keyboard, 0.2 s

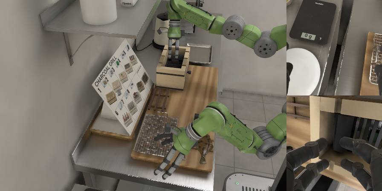R 142 750 1274, -4 92 -38, 9 39 92, 17, tips 18 -16 147, 18 16 147, -18 17 146, -18 -16 147. L 46 778 626, -64 76 2, 3 0 100, 126, tips 18 74 147, 18 -74 147, -18 -74 147, -18 74 147. Base. Camera 1866, -1 62 78, 100 2 0

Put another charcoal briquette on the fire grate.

R> a1 f1 s1 i2 q8 x7 thumb 0 3 -1 index 0 -6 -2 middle 0 -5 -2 ring 0 5 -2
